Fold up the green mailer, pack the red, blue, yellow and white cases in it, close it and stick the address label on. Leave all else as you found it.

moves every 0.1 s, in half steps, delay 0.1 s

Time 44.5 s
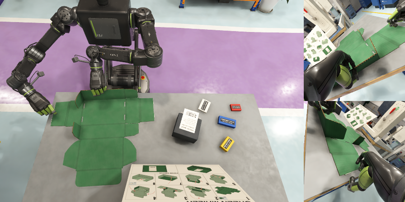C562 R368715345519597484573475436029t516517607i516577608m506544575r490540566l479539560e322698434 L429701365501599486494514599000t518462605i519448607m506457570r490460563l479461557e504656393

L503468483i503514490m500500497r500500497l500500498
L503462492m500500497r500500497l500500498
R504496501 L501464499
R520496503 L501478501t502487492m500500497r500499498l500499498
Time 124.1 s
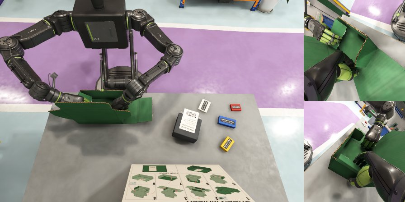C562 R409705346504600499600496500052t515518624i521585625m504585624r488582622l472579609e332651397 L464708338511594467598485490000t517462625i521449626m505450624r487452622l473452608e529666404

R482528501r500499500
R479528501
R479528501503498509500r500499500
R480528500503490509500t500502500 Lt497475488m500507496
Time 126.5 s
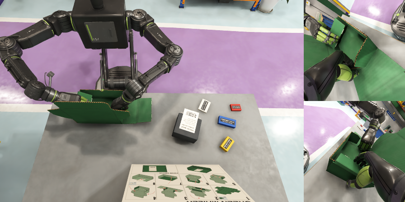C562 R408702347512599501599488497069t515508625i520592625m504592625r487588621l472589609e329652399 L464708338511594467598485489000t516463625i521450625m503451624r487452622l473452608e530666405

R494496506500508500500t500495500i501503500m500505500r500504500l500505498
R494498506500506500500m500501500
R493498507500506500500t500496500i500505500r500504500l499507497
R493496507500506500500m500498500
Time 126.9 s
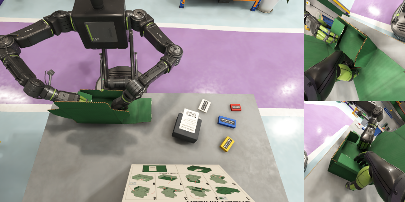C562 R406702348512599500599488491080t515501624i521596625m504597625r487593621l473592608e326651401 L464708338511594467598485489000t516463625i521450625m503451624r487452622l473452608e530666405

R493496507500508500500t500495500i500504500m500500501r500505500l499506497 Lm501504498
R494496511499512501500i500498500r500503500e487486513
R494496517497516503500t500495500i500499500m501502500r500504500l499507497e484476518
R497494520497518503500m501501500
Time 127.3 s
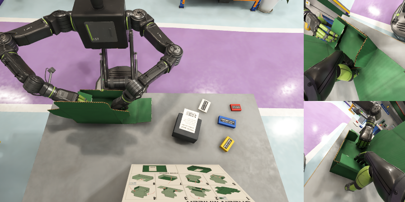C562 R405701350511599498598488482088t515495624i521598625m504599625r487598622l473595607e322648405 L464708338511594467598485489000t516463625i521450625m503451624r487452622l473452608e530666405

R495494521499520504500t500496500i500504500m501504500r500504500l499506497
R495494521499520504500
R497494520497520503500t501497500i500503500m500504500r500504500l500504498
R501496521494524506500
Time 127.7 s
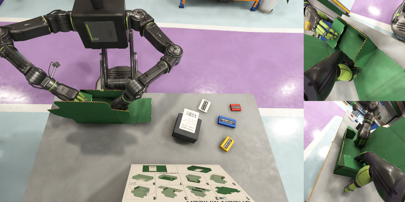C562 R404700354509600495595490469096t514491624i521603625m504604625r487602622l472599605e320644408 L464708338511594467598485489000t516463625i521450625m503451624r487452622l473452608e530666405

R505496523491528506500
R507496524493528504500
R507496524493528504500m500498500e503472511
R508496526493530504500e503486506
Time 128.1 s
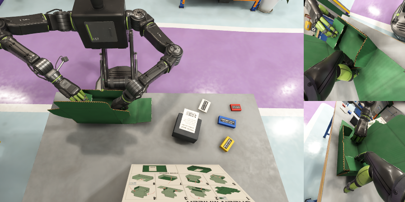C562 R404700358502599487585491448096t516490624i521603625m504606625r487605622l472603603e319634413 L464708338511594467598485489000t516463625i521450625m503450624r487452622l473452608e530666405

R508496523493530504500t499502501i500498501m500499501r500498500l500499501e503494500
R511496514493530504500t500501500i500499500m500496500
R514496509493532504500t500503500i500497500m500494500r500497500l500498501
R515496504493532504500t500508502i500498500m500498500
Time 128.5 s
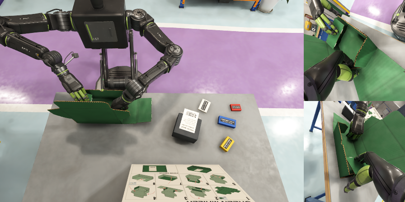C562 R406699361495598481571490431095t515491624i521599626m504603625r487602621l472601604e322632412 L464708338511594467598485489000t516463625i521450625m503450624r487452622l473452608e530666405

R517498503493530504500t500517503i500496501m500498501r500497500l500498501
R517498503493530504500t500524503i499492501m500496501
R516498502493530504500t500520501m500495501r500498500l500498501
R516498493487526498500t501519500i500493501m500495501
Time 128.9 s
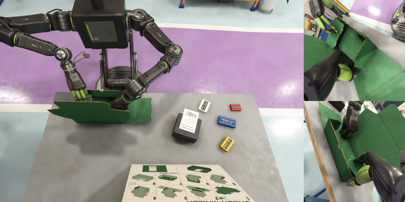C562 R409699361488597478556488418070t515510627i520590628m504599626r487600621l472600605e328630407 L464708338511594467598485489000t516463625i521450625m503451624r487452622l473452608e530666405

R512498483482518493500m500497500
R506500477487510496500t501510498i500498499m500497499r500497500l500498501e516504487
R502500479497504497500i500500499
R502500487510496496500t501513495i500489496m500480498r500493500l500494503
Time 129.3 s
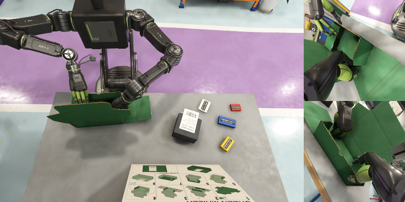C562 R411699357488595470545478414049t516524626i520581629m504595626r487597621l472598606e334631403 L464708338511594467598485490000t516463625i521450625m504451624r487453621l473452608e530666405

R501500496521490493500t500510495i501489495m500483499r500482500l500484503
R503500500526488492500t500502497i501494495m500489499r500481500l500482503
R501502501528486492500t499505499i500493498m500487500r500476500l500477501
R501504501530486491500t499503500i500495500m500489500l500485500
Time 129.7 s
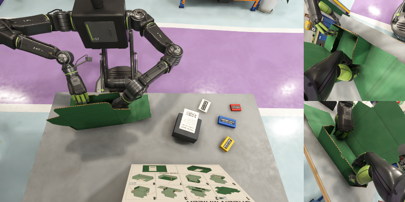C562 R412699356494599484551489414030t516530623i521571624m504579624r487579622l473580610e331631404 L464708338511594467598485490000t516463625i521450625m504451624r487453621l473452608e530666405

R500508503527488490500t499501500i500497500m500494500
R497512503518494493500e494506500
R496518504510498499500t500499500i500502500
R496522507
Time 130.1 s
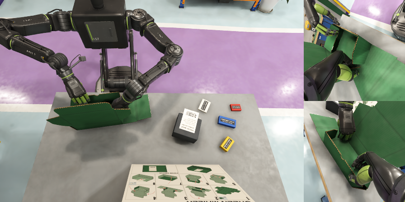C562 R413698356501600497557497418025t516528624i521567624m504571625r487571622l473567609e329631406 L464708338511594467598485490000t516463625i521450625m504451624r487453621l473452608e530666405

R496524507
hold
Rt500500501i500501501
Rm500501501
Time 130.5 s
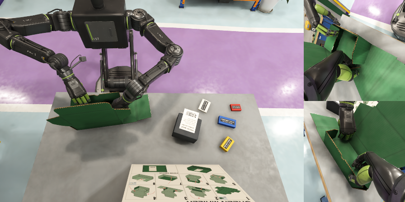C562 R413698356500600497557497418028t516527625i521569626m504571625r487570621l473567609e330631405 L464708338511594467598485490000t516463625i521450625m504451624r487453621l473452608e530666405

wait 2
R497514506503502500500t499500500m500499500r500496500l500501500
R500506503500500500500t499499500m500498500r500498500l500503500 Lt498480492i499512495m501503498r500501500
R501506501t499498500m500498500r501500500l500504500 Lt499493498i500504499m500501500r500501500
R500506503m500498500 Lt500501500i500499500m500499500r500499500l500499500
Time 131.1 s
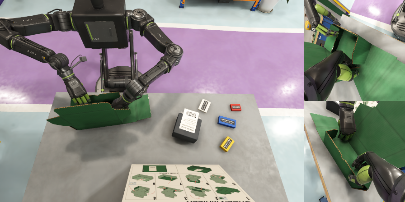C562 R413698356500600495558496418029t515526625i521569626m504571626r487569621l473568609e330631405 L464708338511594467598485490000t516463625i521450625m504451624r487453621l473452608e530666405

Lt500503500i500495501m499496500r500496500l500496500
Rt500500499r500502501 Lt500504499i500493501m500494500r500494500l499495500
Lt499505499i500485501m500491501r500486501l499488501
L499498501i500490498m500492501r500489500l499491501
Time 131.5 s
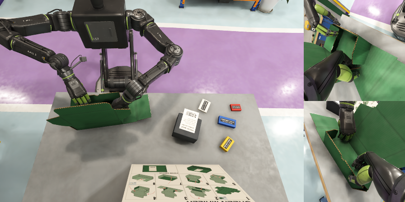C562 R413699356500600496557496418029t515525625i521569626m504569626r488568621l473571609e330632405 L464709338511594468598485490004t516467625i521450626m503447624r487449621l473448608e530666405

Rr500502502 Lt499500500i500490498m500495501l499492500
L499500501t499497500l501496500
L499504501i500498501
Rr499503501 L499508501t500494500i500501501m501504500r501505500l501505500
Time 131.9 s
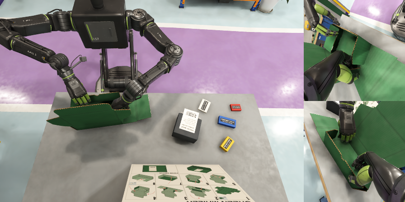C562 R413698356500600496557496418029t515525624i521569626m504569626r488568622l473571609e330631405 L464709338511594468598485489015t515469624i520438624m503440625r487438621l472437609e530666405

L501508501l500505500
Lt500495500i501501501m500504500r500505500l500505500
Lt500495500i501502501m500504500r500505500l500505500
Lt500495500m500504500r500505500l500505500
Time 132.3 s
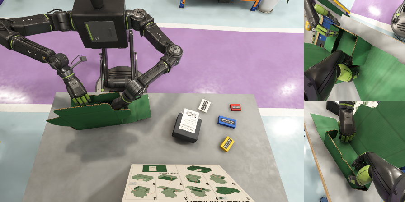C562 R413698356501600496557496418029t515525624i521569626m504569626r487569622l473571609e330632405 L464709338510594467598486489007t515464624i520441625m504444625r488443621l472442609e530666405

Lt500495500i500504500m500504500r500504500l500504500
Lt500497500i500504500m500503500
Lt500500499i500503500m500499500
Lt501488495i500504498m500502498r500502500l500501500
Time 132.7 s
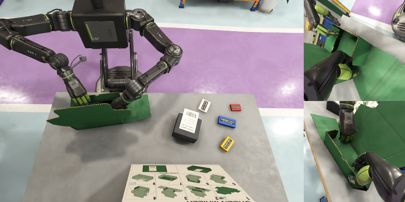C562 R413698356501600496558496418029t515525624i521569626m504569626r487569622l473571609e330632405 L463709338510594467598486489000t515461625i521443626m504447626r488448622l472447609e529666404

Lt502477491i500509496m500505497
L506510500t503470487i499514494m500508497
L506514500t503473487
L506520500m501508496
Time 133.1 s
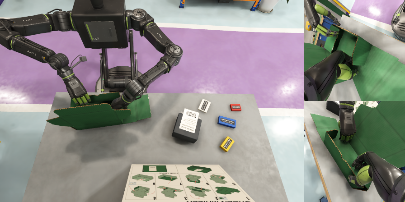C562 R413698356501600496558496418029t515525624i521569626m504569626r487569622l473571609e330632405 L463709338510594467598486489000t515457624i521443625m503447625r488450622l473448609e529666405

Lt503475488
hold
hold
R500500500r500502500
R499498499t500498501i500502500m500502500r500504500l500502500
